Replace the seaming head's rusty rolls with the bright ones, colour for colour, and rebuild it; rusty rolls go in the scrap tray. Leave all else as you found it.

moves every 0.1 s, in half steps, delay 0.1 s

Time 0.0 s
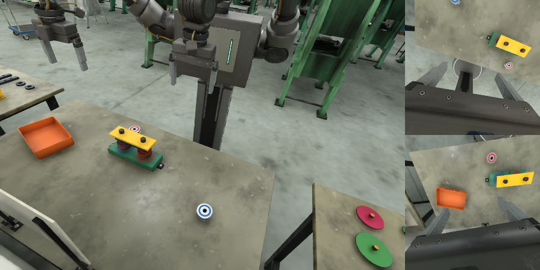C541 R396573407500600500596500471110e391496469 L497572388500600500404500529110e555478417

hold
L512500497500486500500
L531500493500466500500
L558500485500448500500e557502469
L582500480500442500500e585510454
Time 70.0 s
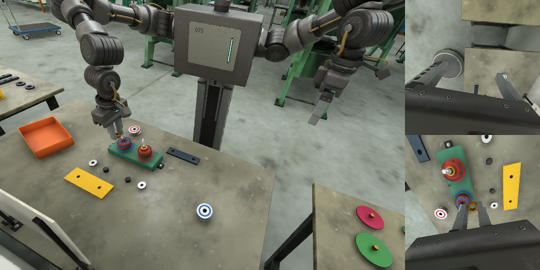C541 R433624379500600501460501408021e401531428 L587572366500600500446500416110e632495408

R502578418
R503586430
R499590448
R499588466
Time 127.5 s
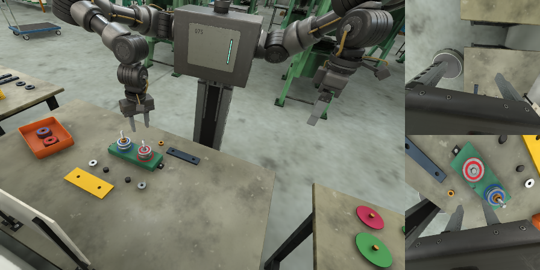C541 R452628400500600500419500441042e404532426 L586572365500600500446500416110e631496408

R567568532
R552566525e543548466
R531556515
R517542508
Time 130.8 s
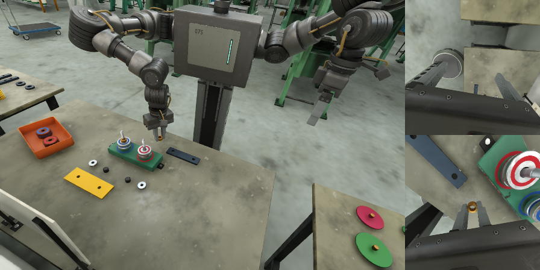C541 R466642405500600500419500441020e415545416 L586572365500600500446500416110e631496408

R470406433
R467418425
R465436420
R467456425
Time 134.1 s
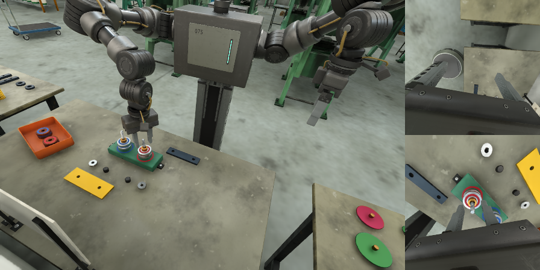C541 R456629382500600499419500441039e414533419 L586572365500600500446500416110e631496408

R549482513502474500500
R575508519502468500500
R592530521500464500500
R600542523500462500500
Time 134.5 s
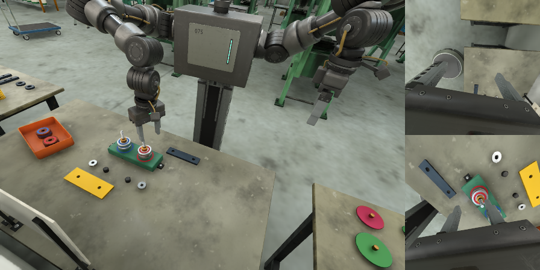C541 R464623384500600500428500430054e419528418 L586572365500600500446500416110e631496408

R596554525500462500500
R590560525500462500500
R580568522500466498500
R567568516500472498500
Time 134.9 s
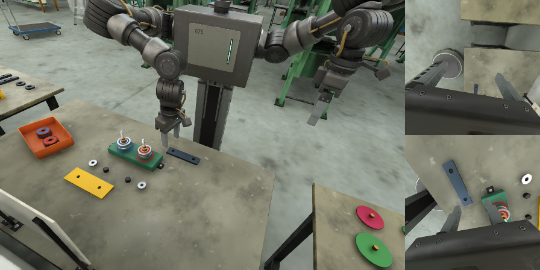C541 R482632388499600500448500414054e433535411 L586572365500600500446500416110e631496408

R547562510500482500500
R528550507
R512532503
R502516500
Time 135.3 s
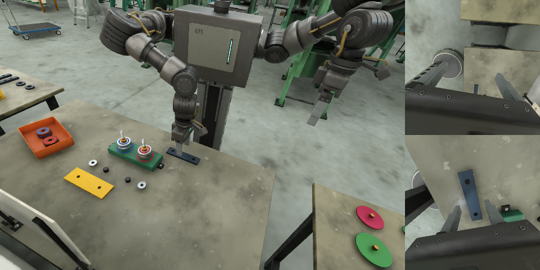C541 R493644391499600501461500408054e443544407 L586572365500600500446500416110e631496408

hold
hold
hold
hold
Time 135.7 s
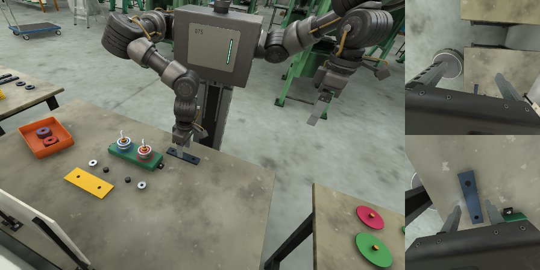C541 R493646391500600500460500408054e444545407 L586572365500600500446500416110e631496408

hold
hold
R498498502
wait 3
R498520500
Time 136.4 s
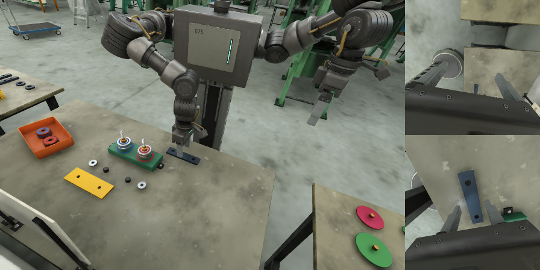C541 R493646391500600500460500408054e443545407 L586572365500600500446500416110e631496408

R496538502
R496544502
R498534500
R500518500
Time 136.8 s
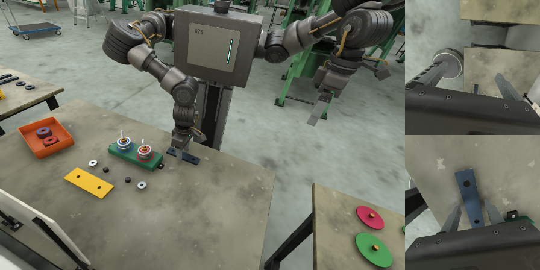C541 R492652391500600500460500408054e443549407 L586572365500600500446500416110e631496408

hold
hold
R500500500500500500460
R500500500500500500460
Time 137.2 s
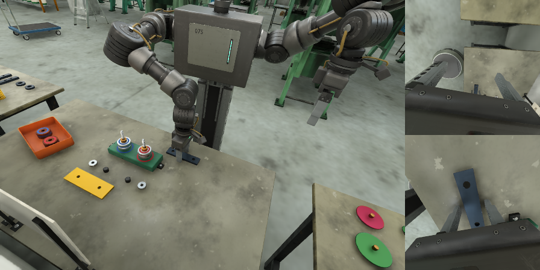C541 R492654391500600500460500408054e444551407 L586572365500600500446500416110e631496408

R500500500500500500460
R500500500500500500460
R500500500500500500465
hold
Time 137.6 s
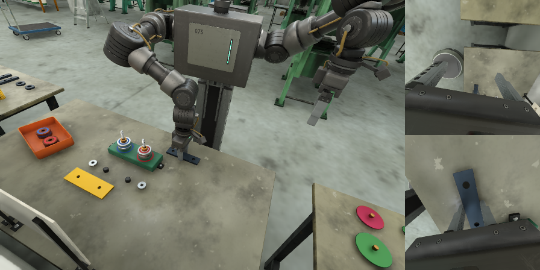C541 R492654391500600500460500408034e444551407 L586572365500600500446500416110e631496408

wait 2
R500488500
R498474500
R492446499
R484426500e477438510
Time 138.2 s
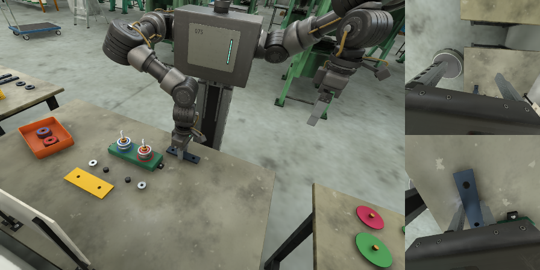C541 R492651391499600500460500408034e444550407 L586572365500600500446500416110e631496408

R464410499e458422518
R444408495
R424418493
R412428492500500500500
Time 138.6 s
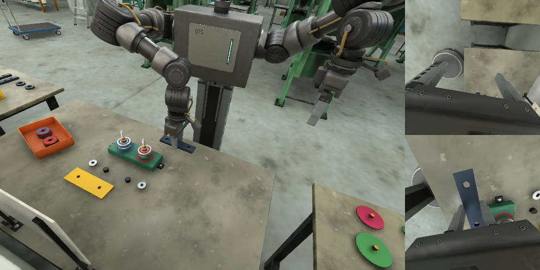C541 R484635390500600500460500408034e437537410 L586572365500600500446500416110e631496408

R402440493
R398448490
R394460490
R394468490
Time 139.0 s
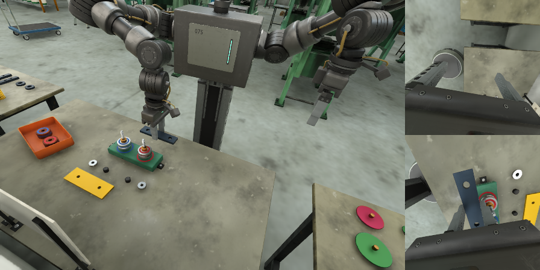C541 R466624389500600500461500408034e421528417 L586572365500600500446500416110e631496408

R400482493
R412492492e446492535
R436506494e464500523
R460512496e479504512
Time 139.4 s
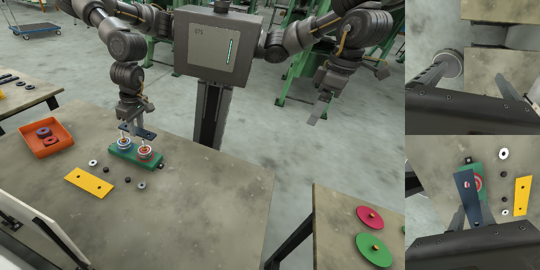C541 R448621387500600500460500408034e409525425 L586572365500600500446500416110e631496408

R484512499e490506503
R494504499e496502502
hold
hold
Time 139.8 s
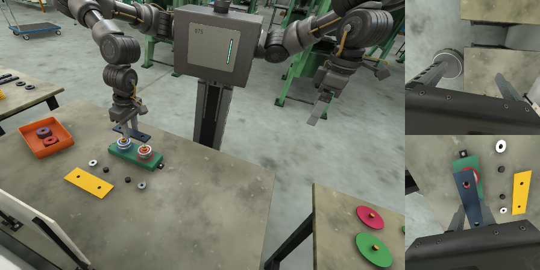C541 R444623387500600500460500408034e406526426 L586572365500600500446500416110e631496408

hold
R502504502
R502512502
R502520502
R502526500
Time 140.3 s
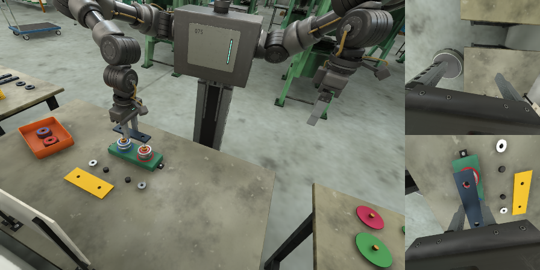C541 R444624387500600500460500408034e406527426 L586572365500600500446500416110e631496408

R500536500
R500544500
R500540500
R500528502
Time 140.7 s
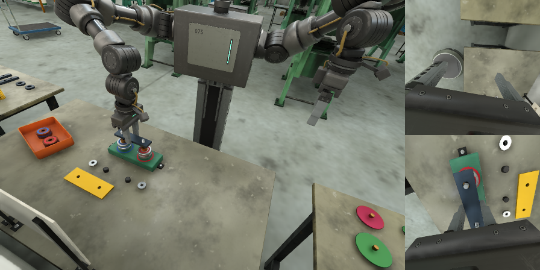C541 R444631387500600500460500408034e406532424 L586572365500600500446500416110e631496408

R500512502
hold
R502500500
hold
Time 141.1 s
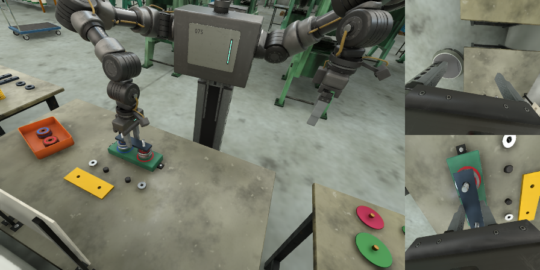C541 R444635387500600500460500408034e406535423 L586572365500600500446500416110e631496408

hold
R500502500498500500517
hold
hold
hold
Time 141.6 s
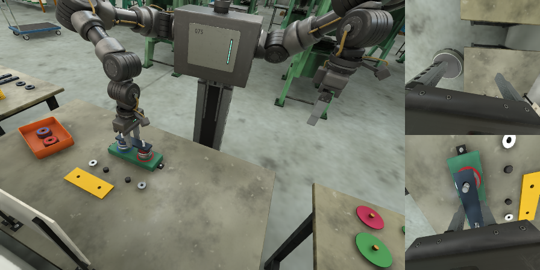C541 R444635387500600500460500408038e406535423 L586572365500600500446500416110e631496408

hold
hold
R500490500
R500472500
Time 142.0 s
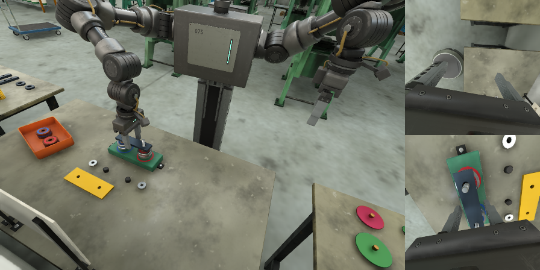C541 R444635387500600500460500408051e406535423 L586572365500600500446500416110e631496408

R490454497500508500497
R473444489500522500500
R446448479502538500500
R419462466500550498500
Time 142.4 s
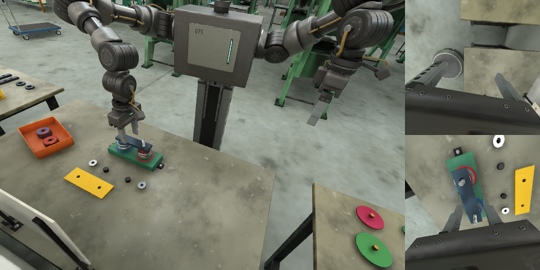C541 R441627386500600499453499412048e405530426 L586572365500600500446500416110e631496408

R399486458500556500500
R392508456500558500500e479516510
R399534458502556500500
R407556459500558500500
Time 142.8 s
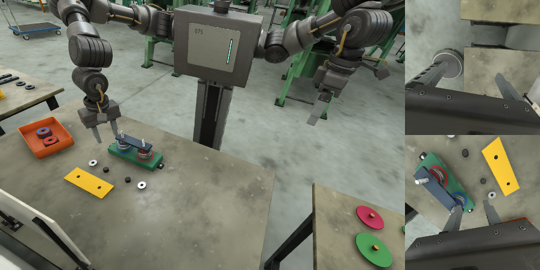C541 R423625378500600500424500435048e400530430 L586572365500600500446500416110e631496408

R427574469500552500500
R446582477498542502500
R469576487498526502500
R484562495
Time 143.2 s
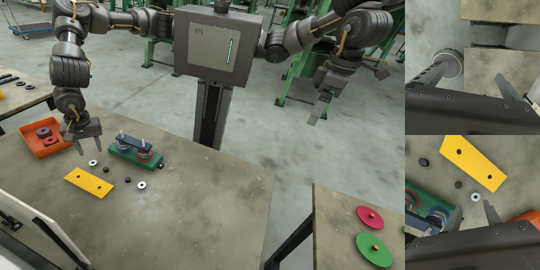C541 R410638372501600500408501462048e398541428 L586572365500600500446500416110e631496408

R496538498500504500500
R500518500
hold
hold
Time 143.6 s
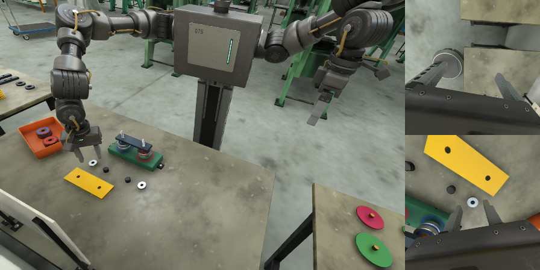C541 R408645372501600500406501465048e399547426 L586572365500600500446500416110e631496408

hold
R500520500
R500540498
R502548500
R500536498
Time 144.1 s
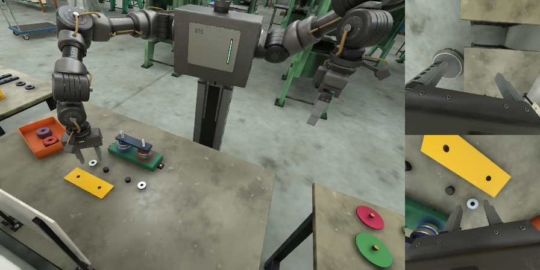C541 R408649372500600500406500465048e399550426 L586572365500600500446500416110e631496408

R500518500
R500506500
hold
R500500502500500500460
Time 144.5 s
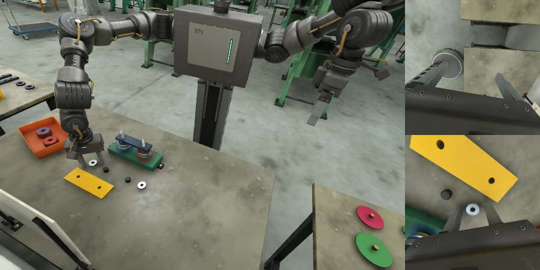C541 R409653372500600500406501465048e400553425 L586572365500600500446500416110e631496408

R500500500500500500460
R500500500500500500460
R500500500500500500468
hold
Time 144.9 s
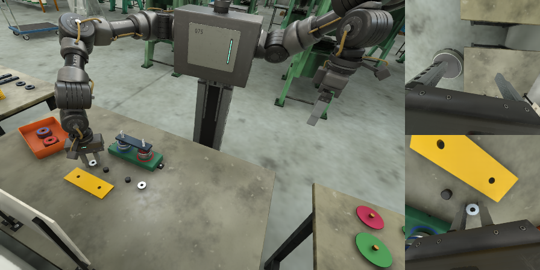C541 R409654372500600500406500465026e400553425 L586572365500600500446500416110e631496408

hold
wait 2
R500480500
R500458502500494500500
R506438505498470500500
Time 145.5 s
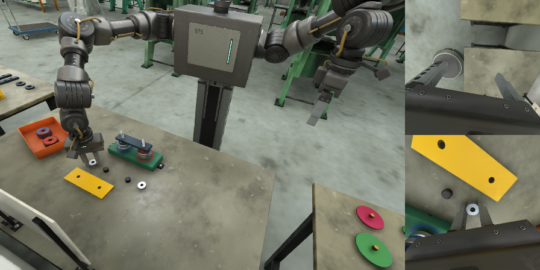C541 R409652372500600500406500465026e400553425 L586572365500600500446500416110e631496408

R515432513500440500500e489448515
R528430521500412500500e490440517
R536432527500394500500e497434516
R543436536500386502500e492442519
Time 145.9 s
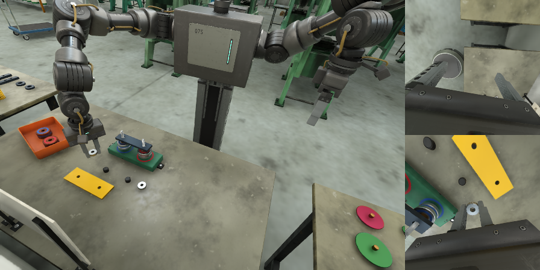C541 R412639375500600500429500429026e398543428 L586572365500600500446500416110e631496408

R547440539500384500500e492452519
R552446541500384500500
R552452541502384500500
R554458543502384500500
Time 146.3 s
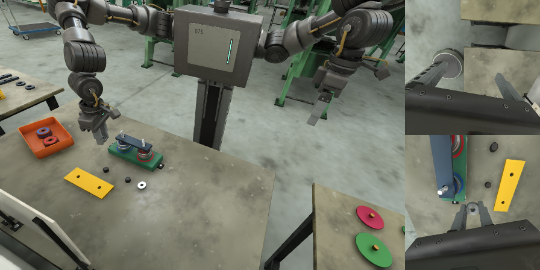C541 R421628382500600499498499400026e396533431 L586572365500600500446500416110e631496408

R554464543502388500500
R549474539500406500500
R539484532500430500500
R528500523500460500500
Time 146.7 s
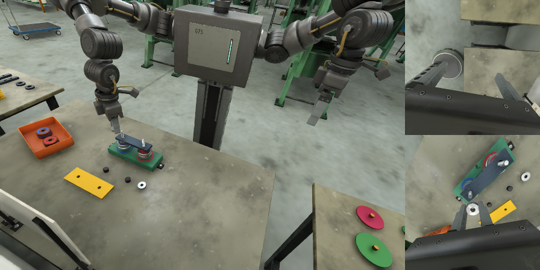C541 R431622390500600500562500421026e398524433 L586572365500600500446500416110e631496408

R517508514500482500500
R507510507
R504504502500500498500
hold
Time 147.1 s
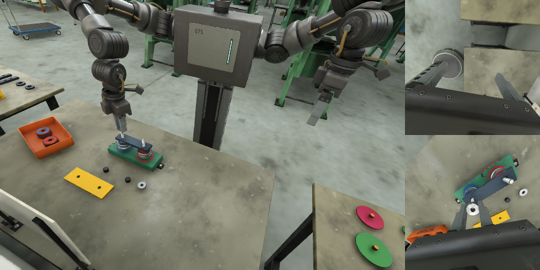C541 R434623392500600500571500430026e399523433 L586572365500600500446500416110e631496408

R500500500
hold
R498504500
R498512500
R498520500
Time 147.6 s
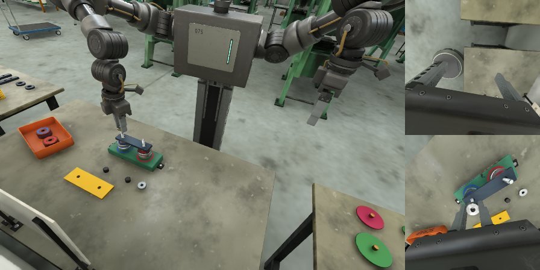C541 R434623392500600500571499430026e399523433 L586572365500600500446500416110e631496408

R500528500
R500534500
R500536500
R500526498500526500500
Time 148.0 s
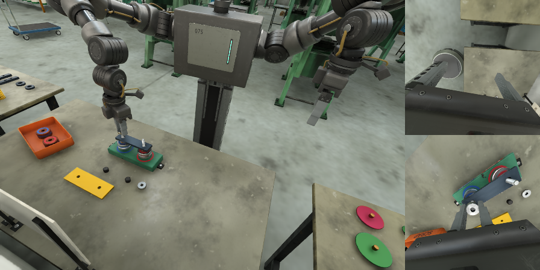C541 R434628392500600500571500430026e399527432 L586572365500600500446500416110e631496408

R500514498500570500500e501516494
R500504498500606500500
R500504498500624500500
R500504498500626500500
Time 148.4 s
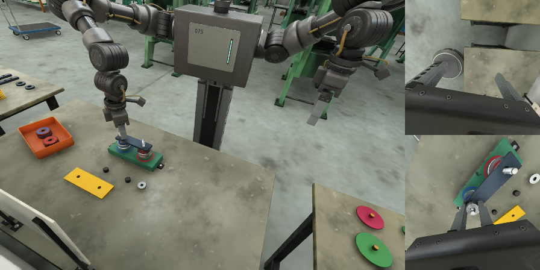C541 R434631392500600500541500409026e398530431 L586572365500600500446500416110e631496408

R500502498500628500500
R498502498500602500500
R498502498500560500500
hold
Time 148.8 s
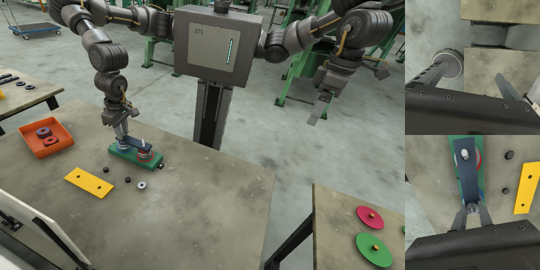C541 R434631391500600500464500407026e396534431 L586572365500600500446500416110e631496408

hold
hold
R500502500500500500510
hold
hold
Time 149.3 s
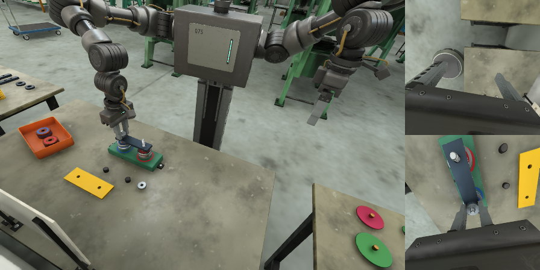C541 R434631391500600500456500410026e396535431 L586572365500600500446500416110e631496408

hold
hold
R500500500
R493500507
R482500518e484492517
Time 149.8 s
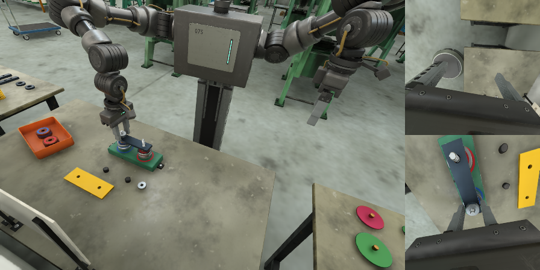C541 R434631391500600500456500410036e396535431 L586572365500600500446500416110e631496408

R477500528
R483498533
R493498533
R506498539
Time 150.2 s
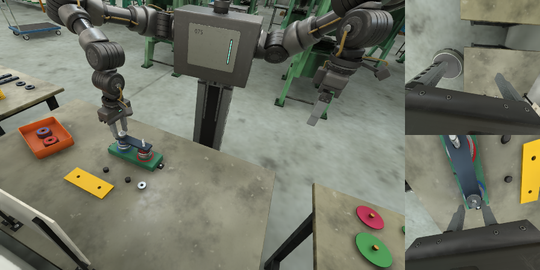C541 R430632396500600500455500411036e393534434 L586572365500600500446500416110e631496408

R521498534
R528498527
R531500511
R535500495
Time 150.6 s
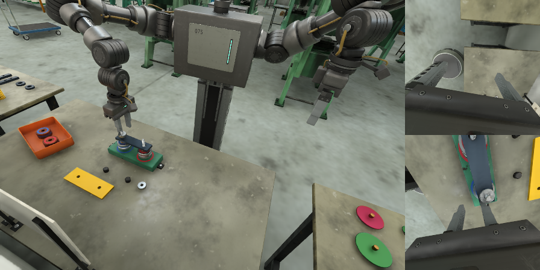C541 R433632402500600500455500411036e391534436 L586572365500600500446500416110e631496408

R540500484
R540500478
R533500473
R519500470
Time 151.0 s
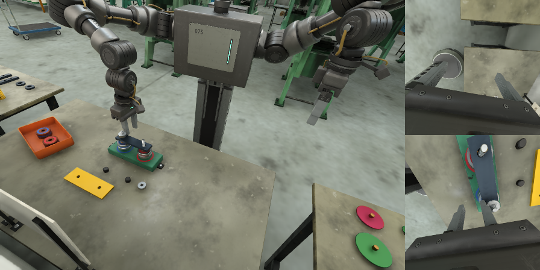C541 R440632400500600501455501410035e396534432 L586572365500600500446500416110e631496408

R503500464
R492498461
R481498466
R472498473
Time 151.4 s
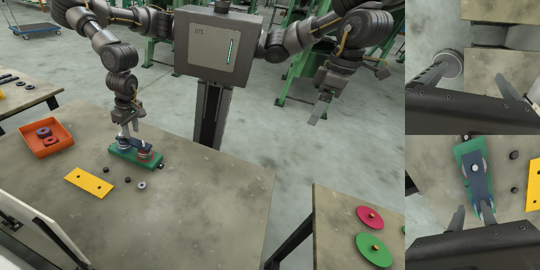C541 R441632394500600501456501410035e399534429 L586572365500600500446500416110e631496408

R465500485
R458500496
R464500503
hold
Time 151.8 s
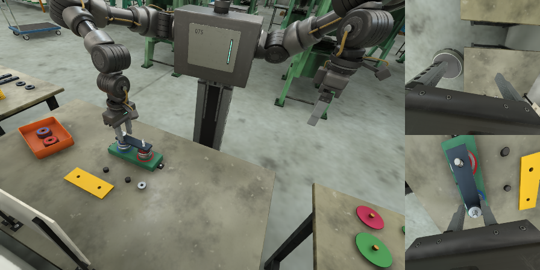C541 R435631391500600500456500410036e397535430 L586572365500600500446500416110e631496408

R494500499
hold
hold
hold
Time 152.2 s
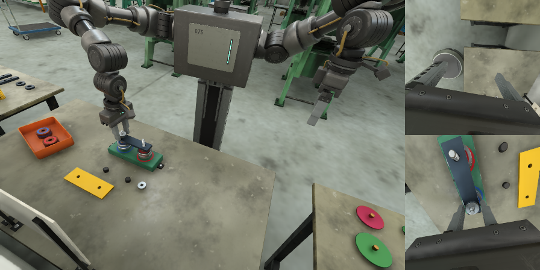C541 R433631391500600500456500410036e396535431 L586572365500600500446500416110e631496408

hold
R489500511
R482500522e482492518
R481500532
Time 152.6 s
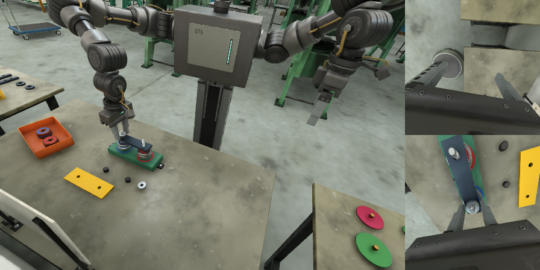C541 R432632392500600500456500410036e396535432 L586572365500600500446500416110e631496408

R489500533
R501500536
R515500538
R525500530
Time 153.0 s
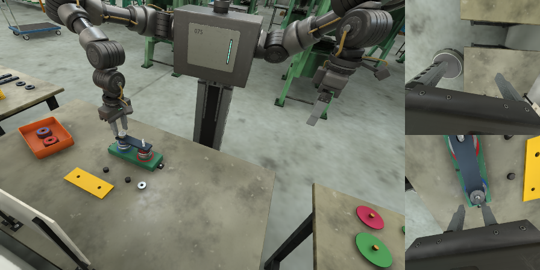C541 R430632398500600500455500410036e392534435 L586572365500600500446500416110e631496408

R530500519
R534500503
R537500489
R538500479
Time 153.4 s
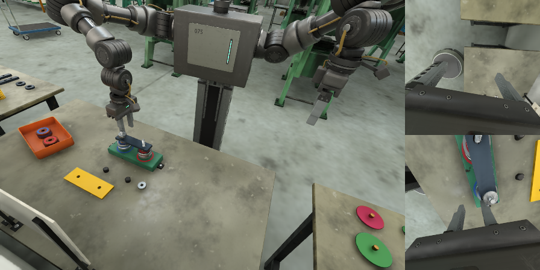C541 R435632402500600500455500411035e393534435 L586572365500600500446500416110e631496408

R536500475
R527500472
R513500465
R498500462
